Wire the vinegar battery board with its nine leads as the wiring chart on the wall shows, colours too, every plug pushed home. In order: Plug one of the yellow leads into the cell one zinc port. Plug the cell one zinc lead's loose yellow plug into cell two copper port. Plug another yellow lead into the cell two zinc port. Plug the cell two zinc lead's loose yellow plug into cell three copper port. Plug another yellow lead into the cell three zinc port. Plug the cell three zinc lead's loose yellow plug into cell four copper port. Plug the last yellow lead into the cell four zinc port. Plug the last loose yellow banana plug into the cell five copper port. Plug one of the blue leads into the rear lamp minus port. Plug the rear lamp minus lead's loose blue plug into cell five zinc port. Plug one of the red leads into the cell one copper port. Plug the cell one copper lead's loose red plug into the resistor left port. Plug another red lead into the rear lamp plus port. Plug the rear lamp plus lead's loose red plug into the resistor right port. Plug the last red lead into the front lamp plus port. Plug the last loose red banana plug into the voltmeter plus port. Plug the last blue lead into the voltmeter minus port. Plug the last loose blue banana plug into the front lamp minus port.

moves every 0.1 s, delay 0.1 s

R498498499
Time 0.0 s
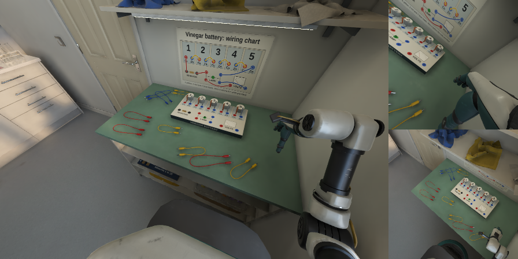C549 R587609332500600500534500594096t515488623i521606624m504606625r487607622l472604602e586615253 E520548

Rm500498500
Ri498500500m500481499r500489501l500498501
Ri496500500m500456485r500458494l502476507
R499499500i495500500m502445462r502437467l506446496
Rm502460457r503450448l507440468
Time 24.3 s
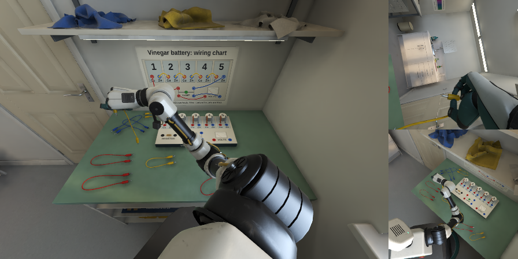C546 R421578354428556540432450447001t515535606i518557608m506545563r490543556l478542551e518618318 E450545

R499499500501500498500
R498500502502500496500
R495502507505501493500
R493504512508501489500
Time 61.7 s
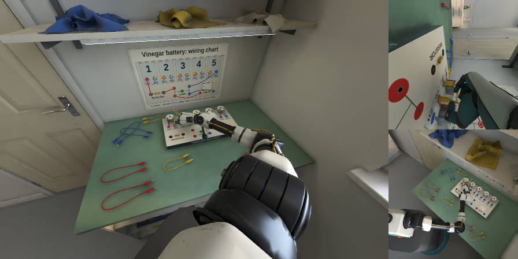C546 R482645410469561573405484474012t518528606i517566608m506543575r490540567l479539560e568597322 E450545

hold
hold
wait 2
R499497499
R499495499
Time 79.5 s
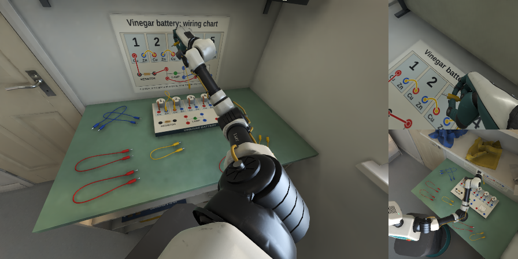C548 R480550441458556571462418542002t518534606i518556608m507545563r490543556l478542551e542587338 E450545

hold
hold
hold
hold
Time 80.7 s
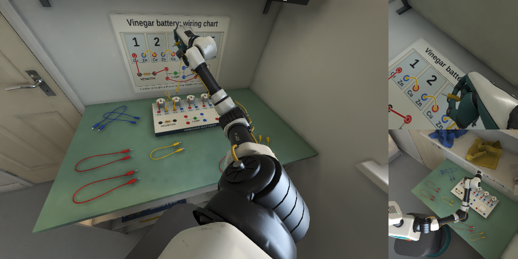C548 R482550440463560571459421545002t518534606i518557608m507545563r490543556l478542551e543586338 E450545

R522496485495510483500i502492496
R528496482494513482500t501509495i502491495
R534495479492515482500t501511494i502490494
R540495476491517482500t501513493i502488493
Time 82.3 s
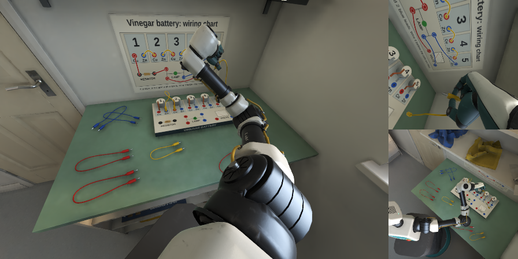C548 R532563407565571528477483596001t518535606i519556608m507545563r490543556l478542551e556583336 E450545

R481537488495498504500t501509496i502492496
R477536488493496507500t500507497i500494497
R474535487491494509500t501507496
R471533487488491509500t501508495i500493496
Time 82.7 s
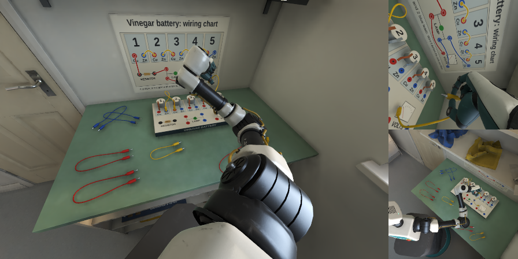C548 R525580402561576524476489596002t518534607i520556608m507545563r490543556l478542551e557589333 E450545

R470532488485487508500t501510494i501491495
R471527489483484506500t501511494i502490494
R472524489482482505500t501513493i502489493
R473521490482478503500t501514492i502488492
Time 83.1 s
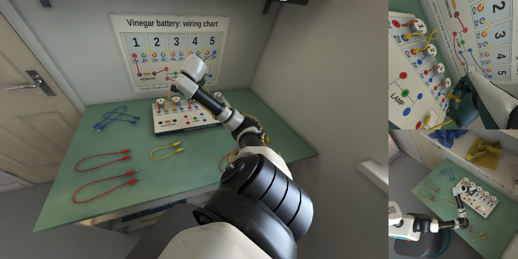C548 R513594397549586517460505592001t518534606i519556608m507545563r490543556l478542551e556593331 E450545

R475518492483475502500t501516491i502486492
R477515495484471501500
R479513497486467500500t502516491
R483510500489465500500
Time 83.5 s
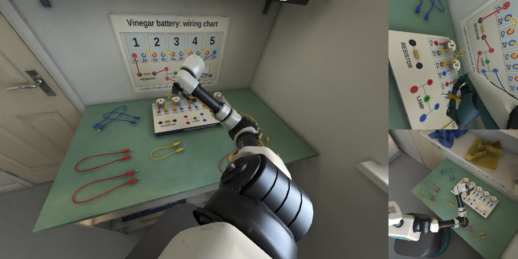C548 R502603394542590510431525568001t518535606i520556608m507545563r490543556l478542551e553593332 E450545

R487509502492464501500
R490508504495463502500
R492507505497463503500
R493507507499463505500
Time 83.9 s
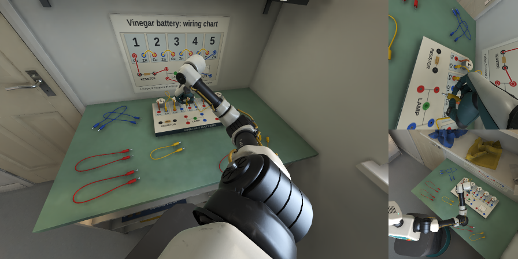C548 R496608395534592518407531520001t518535606i519556608m507545563r490543556l478542551e552591334 E450545

R494507508500463507500
R496506509502464508500
R497505509504466510500
R497505509506467512500
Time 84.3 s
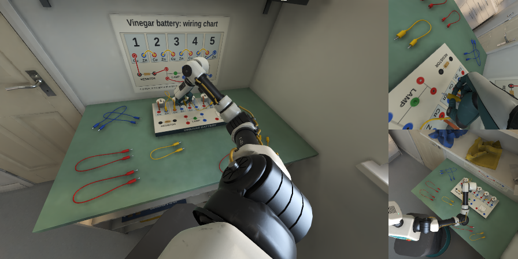C548 R492612399513594531407523470001t518535606i519556608m507545563r490543556l478542551e551589335 E450545

R498506510508468515500
R499507510509471517500
R499507511509475518500
R499508510509479518500t502511494i501490495
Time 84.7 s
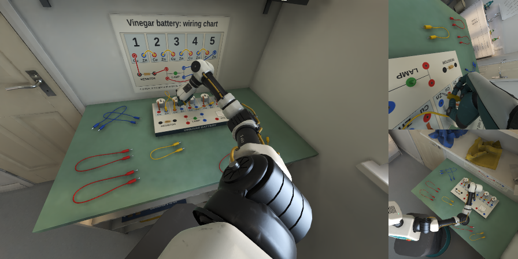C548 R490615404478590538427510433001t518535606i519556608m507545563r490543556l478542551e552586336 E450545

R499509508509483518500t502507496i501494497
R500508507508487516500i501494497
R500505505507491514500
R500504503506494512500
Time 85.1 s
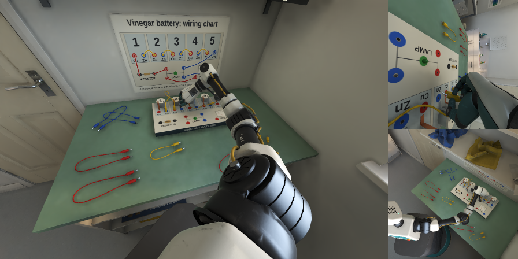C548 R488619409446575539444503417002t519534606i519556608m507545563r490543556l478542551e550586337 E450545

R501505502505495510500
R500505501503497507500
R500504500502498505500
R500501498
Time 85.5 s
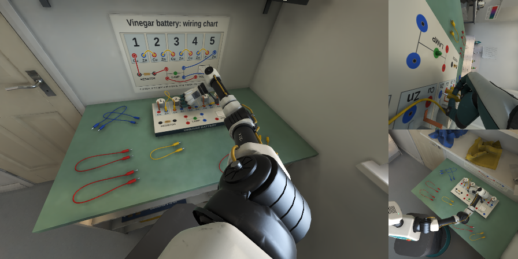C548 R488621411433563539450500413002t519534606i518556608m507545563r490543556l478542551e548586337 E450545

R500499497t499508497i502492496
hold
hold
hold
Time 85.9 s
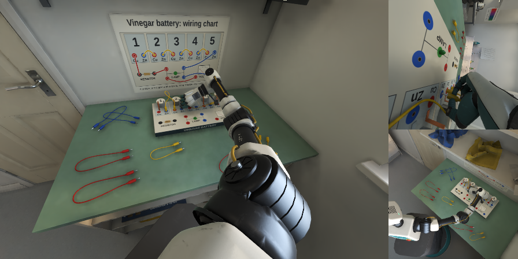C548 R487622411431562539451500413002t518534606i519556608m507545563r490543556l478542551e548586337 E450545

hold
R498499499
R496499499
R494498499
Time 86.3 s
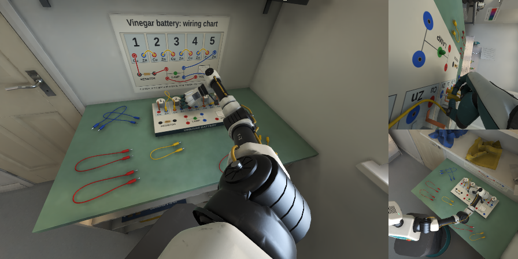C548 R487622411431562539451500413002t518534607i520556608m507545563r490543556l478542551e547586338 E450545

R495498500
R495499499
R495500498
R495500498
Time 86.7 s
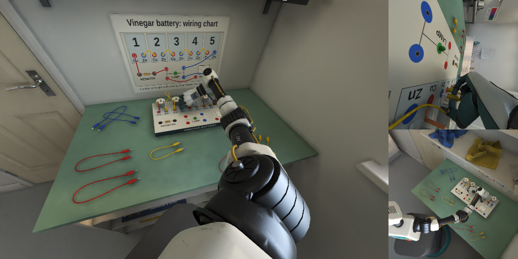C548 R485623412431562539451500413002t518534607i520556608m507545563r490543556l478542551e544586338 E450545

R495500498
R495500498
R495500498
R496500498
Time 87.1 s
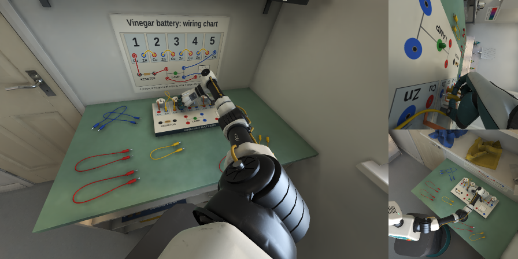C548 R483623412431562539451500413002t518534607i520556608m507545563r490543556l478542551e542587338 E450545

R496499498
R496499498
R497500498
R498500498
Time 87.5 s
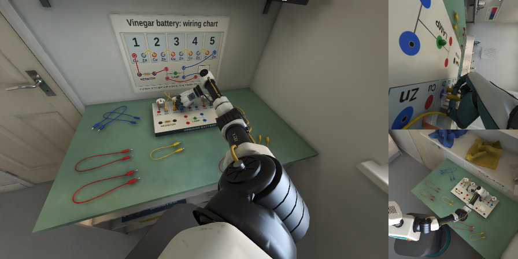C548 R481624412432562539451500413002t518534607i520556608m507545563r490543556l478542551e541587338 E450545

R500500498
R503499497
R506497497
R507496497
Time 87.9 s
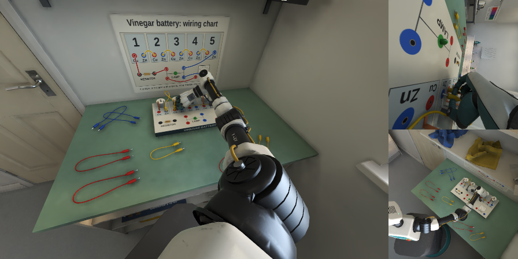C548 R481625412431562539451500413002t518534606i520556608m507545563r490543556l478542551e540588338 E450545

R507497497t501509495i501491495
R508499497t501511494i501489494
R507500497t501512494i501488493
R505499498t501514493i501486492
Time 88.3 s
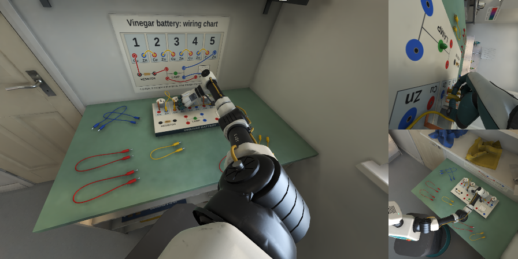C548 R484624411431562539451500413001t517534606i520556608m507545563r490543556l478542551e543587338 E450545

R503499498500500500500t502515491i502485490
Rt502516491i502484490
Ri503484489
hold
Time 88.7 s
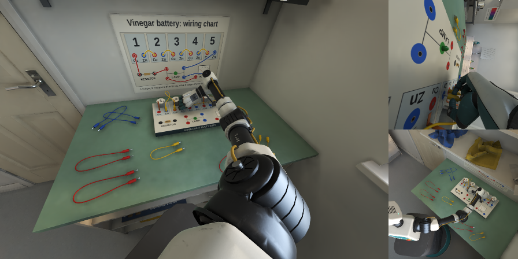C548 R484624411431561538451500413001t517535606i519557609m507545563r490543556l478542551e544587338 E450545

Rt503518489i504482487
R502500498t504523485i505478483
R502503498t504523484i506477482
R502505498t504524484
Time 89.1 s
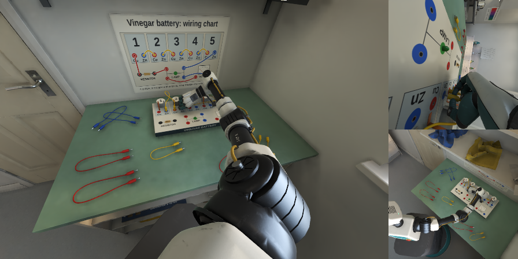C548 R485625411431561539451500413001t517535606i518557608m507545563r490543556l478542551e544587338 E450545

R502506498
R502507498
R501508498
R501509498
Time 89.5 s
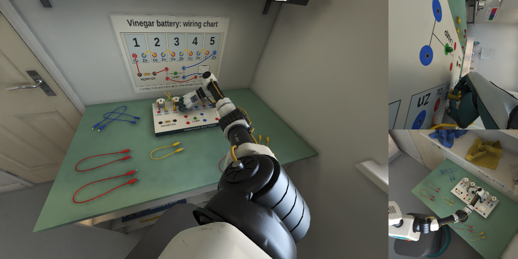C548 R485627412431561539451500413001t517535606i518557609m507545563r490543556l478542551e543588338 E450545

R501509498
R501509498
R501509498
hold
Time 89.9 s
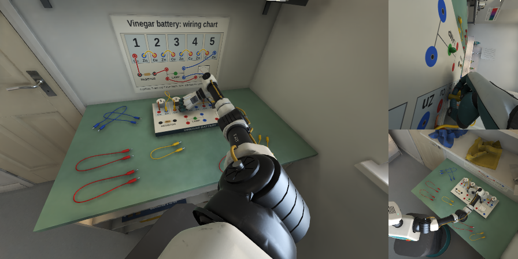C547 R485628412431561539451500413001t516536606i518557609m507545563r490543556l478542551e542588339 E450545

hold
R500502498t504518489i504481487
R500497498t501507497i501493497
R500496498t500499500i500501500
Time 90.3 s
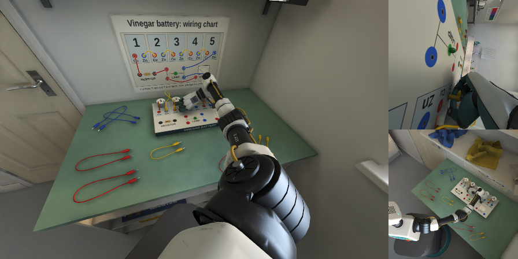C547 R485628412431561539451500413001t515535606i518557609m507545563r490543556l478542551e543588339 E450545

R501495498t500496501i500503500
R502493497t500494501i500505500
R504490495t500491501i499509499m500499505r500498503l500498504
R508485493t501496500i499507499m500498507r500497504l500499503
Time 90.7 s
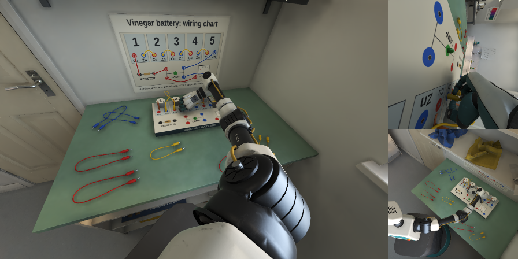C548 R486626411431562539451500413008t515531607i518562609m507545563r490543556l478542551e544588338 E450545

R511482491i499503499m500498507r500500505l501498505
R511481491t502501499m500500506r500500503l501500503
R509484492m500500505r500500502l500500503
R505489495i500499500r500500502l500500502
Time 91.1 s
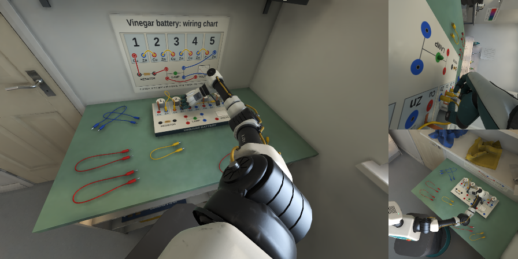C548 R490620408431562539451500413012t517528607i517567608m507543572r490541562l478540556e553585336 E450545

Rr500500502
R500498498r500500502l501500501
Rr500500502l501500501
R500497498t499494500i499506499
R501487498t498486505i498517506l500499501
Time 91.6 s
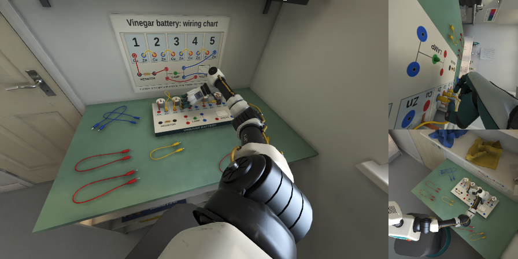C548 R490619408431562538451500413012t518528606i517566608m507543574r490541564l479540558e556584336 E450545

R501477498t498482514i498525517r500499501
R501471498t499476517i499521516
R500473498t500481511
R500482498t500490504i500505502
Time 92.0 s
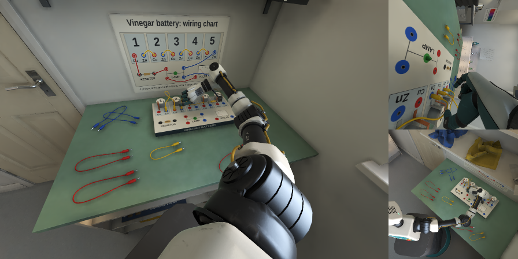C548 R491612408431562539451500413045t516508620i515592624m507543574r490540566l478539559e557581336 E450545

Rt499496500i500503500
R500498498t499499500
R500498498
R500497498
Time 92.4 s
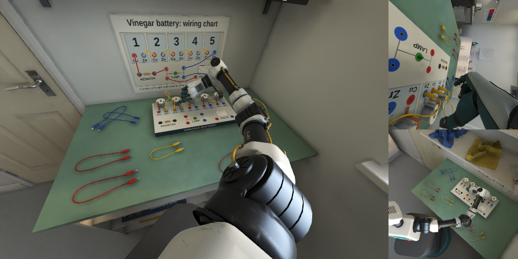C548 R491608408431562538451500413058t515497624i515597625m507543574r490540566l478539559e558579337 E450545

R500492498e498496500
R500484498e497488500
R501475498e496481499
R501471497e496478500
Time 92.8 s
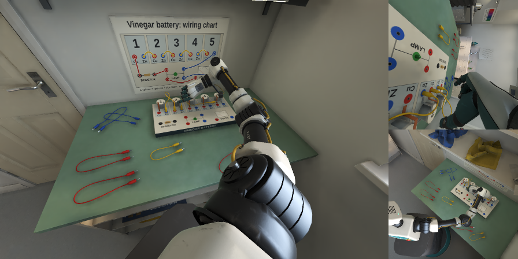C547 R490607408431562539451500413058t515497624i515597625m507543574r490540566l478539559e557579337 E450545

R500472497e495479500
R499477498e495480500
R499480499e494481500
R500481498e495481500
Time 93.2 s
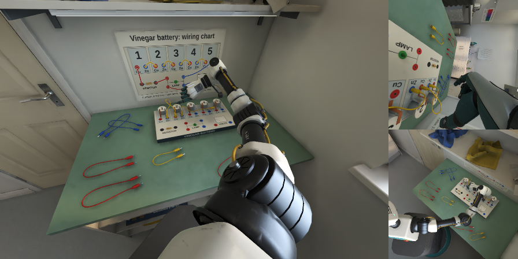C546 R487605410431561539451500413058t515497624i515597625m507543574r490540566l478539559e553580339 E450545

R500485498e495482499
Re495490499
hold
hold
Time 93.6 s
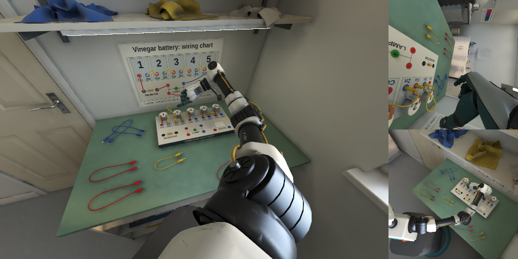C546 R486608412431561539451500413058t515497624i515597625m507543574r490540566l478539559e550582340 E450545

hold
hold
R505498499498503497500
R510501501495507494500
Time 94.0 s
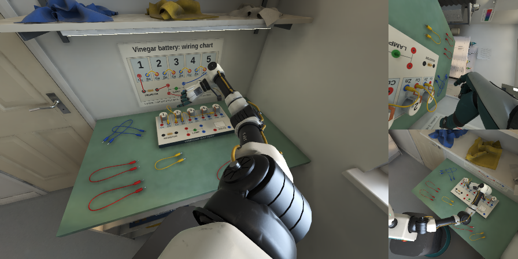C546 R486609411431562538451500413058t515497624i515597625m507543574r490540566l478539559e550582340 E450545

R515503503490513489500
R518504505486518484500
R519504506484523481500
R517505505484527480500
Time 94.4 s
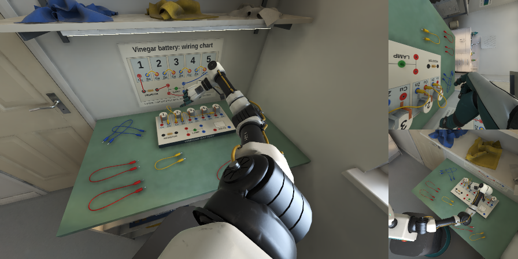C546 R492611414449576539437497423058t515497624i515597625m507543574r490540566l478539559e551581340 E450545

R516505505485530480500
R516504505486531482500
R515504505488533483500
R514505506490534484500
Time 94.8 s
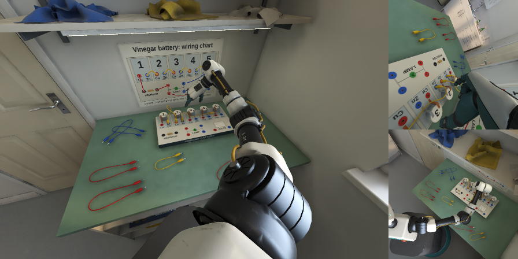C546 R501615416488594533411505455058t515497624i515597625m507543574r490540566l478539559e549582340 E450545

R514505506493535486500
R515505506495536487500
R517506505498537489500
R517506505500538490500
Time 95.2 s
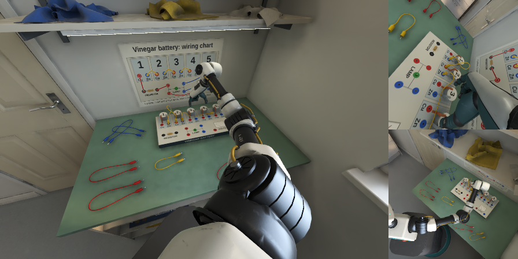C546 R509618419522596518402522502058t515497624i515597625m507543574r490540566l478539559e545586340 E450545

R518506506503538492500
R519506506505538494500
R521508506508537497500
R522508506511536499500
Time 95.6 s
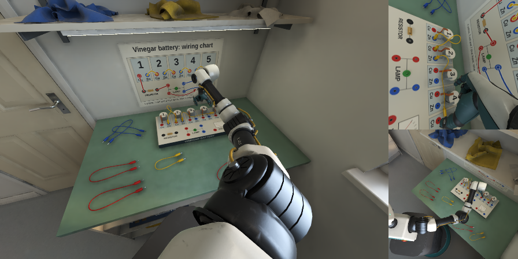C546 R517621422539592503421532553058t515497624i515597625m507543574r490540566l478539559e545590338 E450545

R525508506514535501500
R527509506516533503500
R528512506517528505500
R526514506515522505500
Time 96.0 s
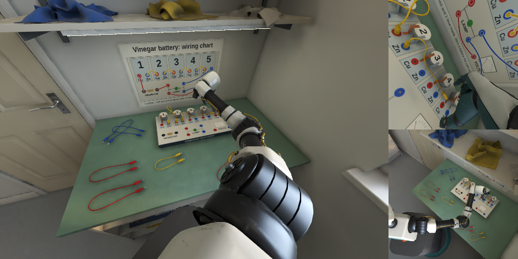C546 R527626425539592500458517589058t515497624i515597625m507543574r490540566l478539559e555592333 E450545

R518514503510514504500
R510513501505507503500
R503507500502502501500
hold
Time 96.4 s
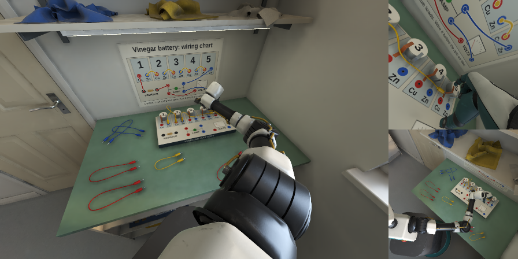C546 R535632428534594507479501598058t515497624i515597625m507543574r490540566l478539559e563591329 E450545

hold
hold
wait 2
R500499499
hold
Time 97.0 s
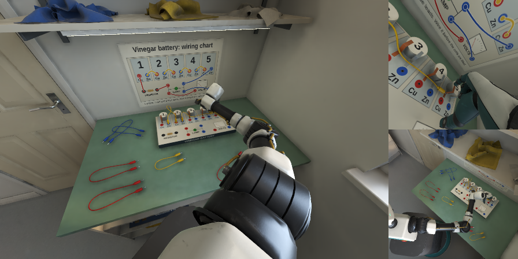C546 R535633428534594507479500598058t515497624i515597625m507543574r490540566l478539559e563592329 E450545

R499498499
hold
hold
hold
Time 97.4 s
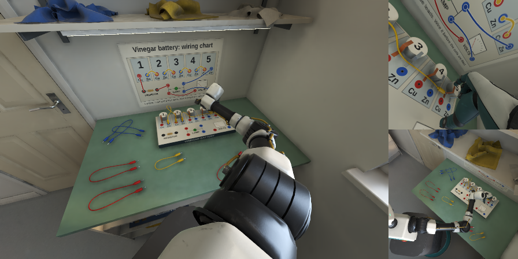C546 R535633428534594507479500598058t515497624i515597625m507543574r490540566l478539559e562592329 E450545

R503506498500493500500
R504514498500487500500
R504517498500490500500
R501517498
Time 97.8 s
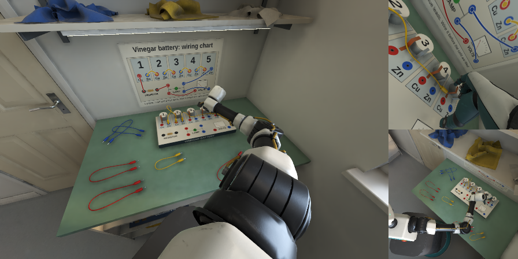C546 R536638428533594510468501595058t515497624i515597625m507543574r490540566l478539559e566590328 E450545

R499515498
R499513498
R499509499
R500506498
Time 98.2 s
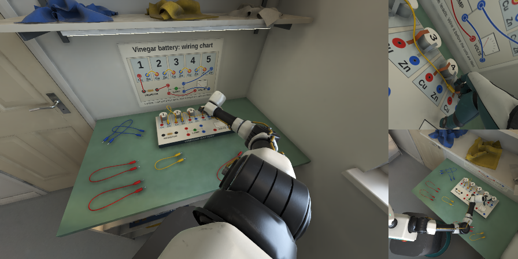C546 R536644428533594511467501594058t515497624i515597625m507543574r490540566l478539559e564594327 E450545

R502502493
R504499488
R506497485501500500500
R506497485
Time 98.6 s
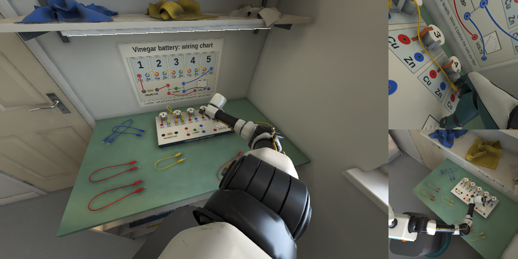C546 R537646425533594511467500594058t515497624i515597625m507543574r490540566l478539559e567593326 E450545

R506497485
R504498486
R503498488
R502498490
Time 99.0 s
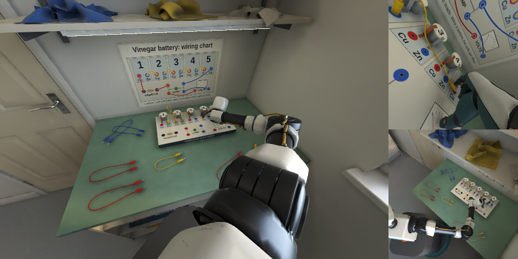C546 R539646420533594512467500594058t515497624i515597625m507543574r490540566l478539559e576580326 E450545

R500498494
hold
hold
hold
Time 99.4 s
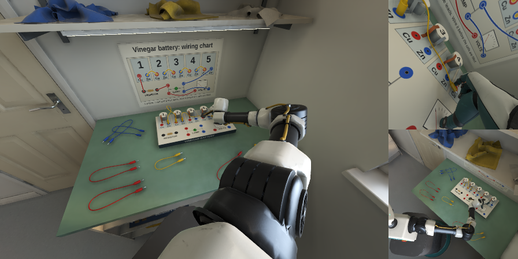C546 R540646418533594512467500594058t515497624i515597625m507543574r490540566l478539559e577571328 E450545

hold
hold
R500496498t501508498i500490496
R500494498499500499500t500512493i500487492e499497501
